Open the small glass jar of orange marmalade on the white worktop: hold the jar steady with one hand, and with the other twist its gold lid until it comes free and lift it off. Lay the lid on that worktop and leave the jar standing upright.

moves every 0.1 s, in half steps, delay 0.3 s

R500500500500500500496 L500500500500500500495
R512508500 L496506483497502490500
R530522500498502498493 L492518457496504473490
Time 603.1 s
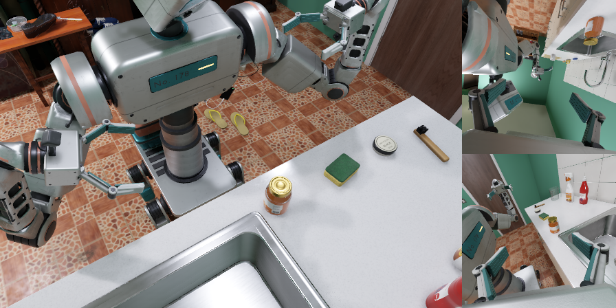C552 R453642359589535529527510404144e372700346 L551623442419519445556498417144e601695485

R552540501498504498500 L486530425492510453500
R568552501499504496496 L481540401492514436495
R579560500497506496500 L479546388491520428500e547388482
R585564499497506496496e533554539 L479552382492524424496e542378457
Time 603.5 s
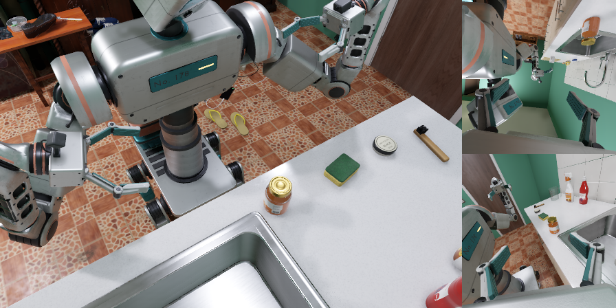C552 R457645359589535528526509404137e373702347 L549625436420528447553489416134e603690486

R587566500497506496500e535554539 L480552378492530424500e529378431
R589568500497506496496 L480552378494532425495e518378412
R591568500497506496500 L480550376496536427500
R591568500497508496496 L480550378498540427495
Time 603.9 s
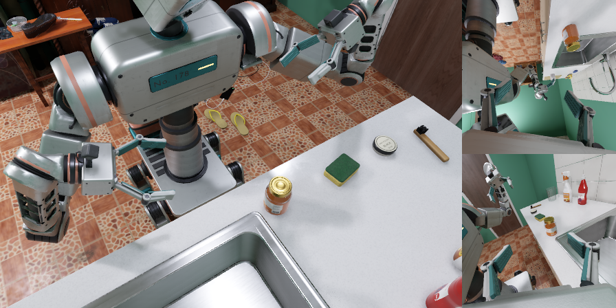C552 R470655359591533525524507403129e378710353 L545633417431557455531467411125e611671480

R591566502497508496500 L480550378501544430500
R591566502495508495497 L480550378505546432495
R591564502495506495500e542540546 L478550378509550435500
R593562502497506496496e548540547 L478552378510552437495
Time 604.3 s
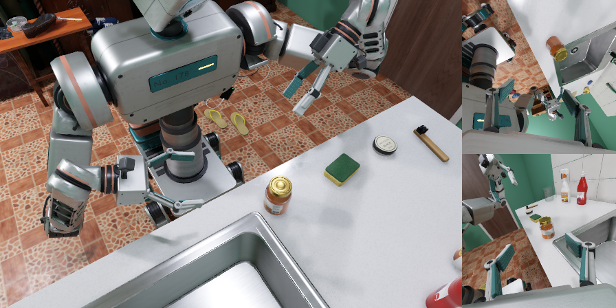C552 R486666359593531521520505402121e384718360 L542642397450581469494461408115e610651462

R593558502497506496500 L479554382514552441500
R588552504497506496497 L482558391518552444496
R576542506497506496500 L486558409517546452500
R562532506 L489554432515538462500
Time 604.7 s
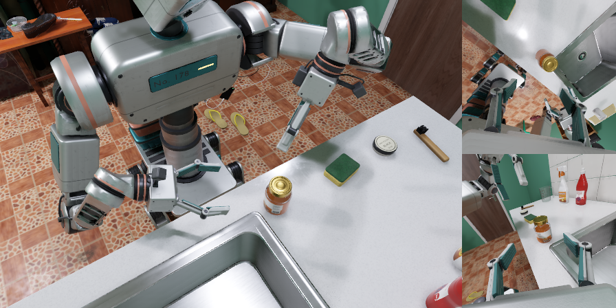C552 R501676360594529517518502402114e391724367 L538650377475596486455476414104e599631443

R544520506498504498500 L493542459511526475500
R528512502 L497528477506516485500
hold
hold
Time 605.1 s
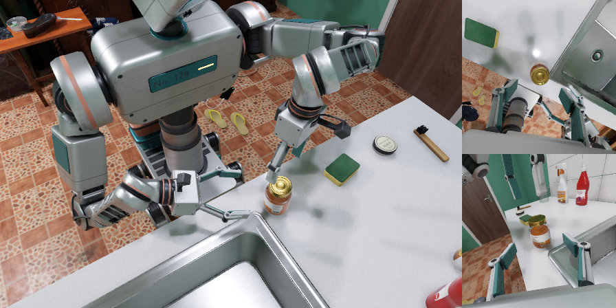C552 R512682360595528515515500401111e397727371 L536659365497600499433497426100e586620430

R502500500
hold
hold
R504502501 L500504500500500500496
